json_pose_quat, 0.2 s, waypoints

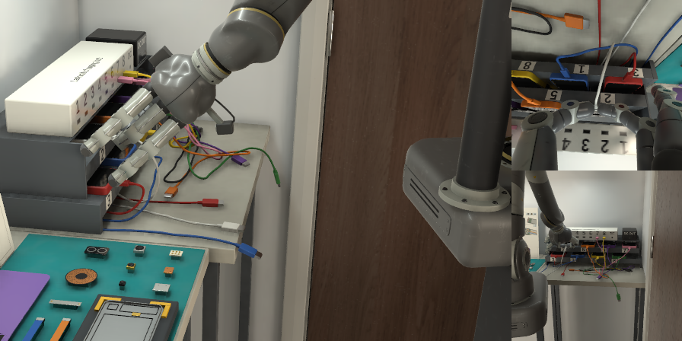R 255 599 961, 22 70 -68, -96 28 -2, 4, tips 0 -16 159, 30 101 174, 0 12 161, -30 113 166. Base. Camera -944 607 1415, 90 -17 -39, -17 -99 4
{"arm": {"position": [0.255, 0.599, 0.961], "rotation": [0.325, -0.553, 0.731, 0.233], "gripper": 0.004, "thumb": [0.000, -0.016, 0.159], "index": [0.030, 0.101, 0.174], "middle": [0.000, 0.012, 0.161], "ring": [-0.030, 0.113, 0.166]}, "base": [0.000, 0.000, 0.000]}

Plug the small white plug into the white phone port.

{"arm": {"position": [0.256, 0.605, 0.960], "rotation": [0.325, -0.552, 0.732, 0.232], "gripper": 0.000, "thumb": [0.000, -0.007, 0.154], "index": [0.030, 0.100, 0.174], "middle": [0.000, -0.001, 0.154], "ring": [-0.030, 0.109, 0.168]}}
